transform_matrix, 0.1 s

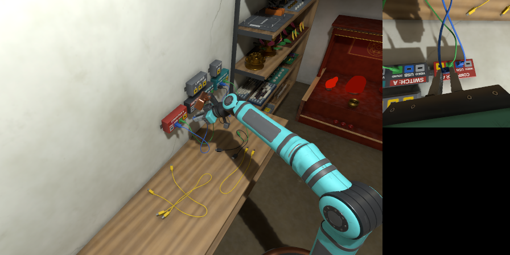R 807 -178 293, 78 25 -58, -35 93 -7, 17. Camera 213 449 1037, 52 -51 -68, -73 -68 -6
matrix: -0.522 -0.353 0.776 0.807 -0.260 0.933 0.249 -0.178 -0.812 -0.071 -0.579 0.293; gripper: 0.017

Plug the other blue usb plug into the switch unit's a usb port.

matrix: -0.582 -0.196 0.790 0.821 -0.140 0.980 0.140 -0.247 -0.801 -0.029 -0.597 0.282; gripper: 0.000
